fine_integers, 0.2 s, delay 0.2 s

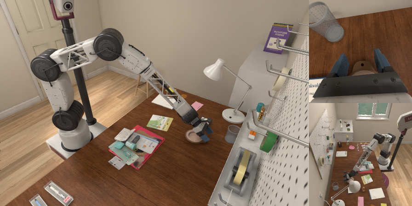R 785 455 63, 78 7 -62, 9 -100 0, 68. Camera 961 -424 901, -46 67 -58, 82 57 1
78472,45487,6313,-27949,-1259,-13430,6790

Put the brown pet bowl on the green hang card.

78173,45584,5301,-27954,-1195,-13448,6790
